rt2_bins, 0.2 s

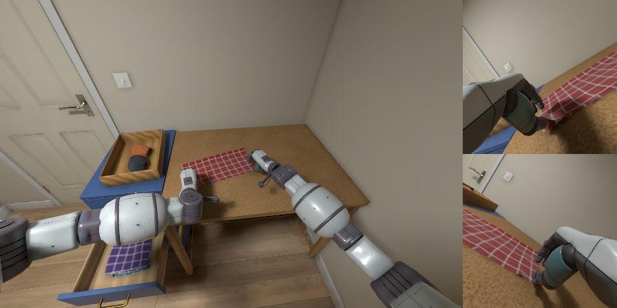R 818 -206 845, 53 15 -83, 80 23 56, 20, tips 21 38 153, 30 78 154, 6 78 154. L 736 121 842, 54 13 -83, -81 -18 -56, 20, tips 21 -38 153, 30 -78 155, 6 -78 154. Base. Head -7 41. Camera 166 -10 1506, 75 -9 -66, -12 -99 0

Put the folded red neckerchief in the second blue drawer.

0 116 124 133 127 132 127 209 128 127 128 128 128 128 128 128 128 116 123 133 127 131 125 211 128 128 128 128 127 128 128 127 128 128 128 128 128 128
